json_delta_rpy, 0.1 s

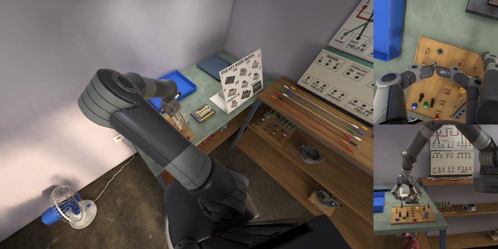R 609 41 72, 19 -6 -98, -83 -54 -13, 3, tips 0 -16 158, 30 100 174, 0 11 161, -30 99 174. Camera 20 135 830, 54 -18 -82, -31 -95 0

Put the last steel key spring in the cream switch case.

{"arm": {"position": {"x": 0.8, "y": -23.2, "z": 2.8}, "rotation": {"roll": -0.2, "pitch": -1.1, "yaw": -2.7}, "grip": 0.00}}
